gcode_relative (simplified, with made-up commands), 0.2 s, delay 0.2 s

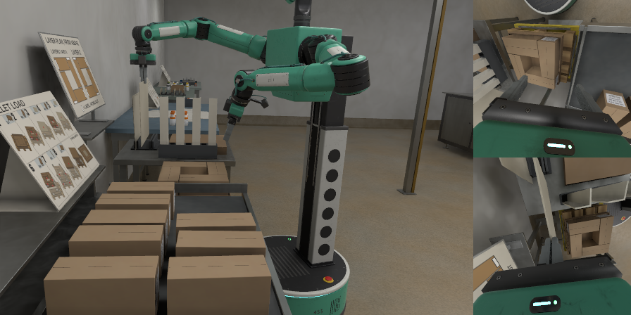R 702 -280 1142, -1 0 -100, -98 21 1, 2. L 440 229 1002, 18 -38 -91, 37 88 -30, 99. Base. Camera 853 1556 1267, -31 -92 -26, -95 31 4

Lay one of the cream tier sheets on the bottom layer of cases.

T1 G91 G1 X8.6 Y48.4 Z0.3 A0.0 B0.0 C0.0 S0.0
T2 G91 G1 X0.1 Y0.4 Z-0.3
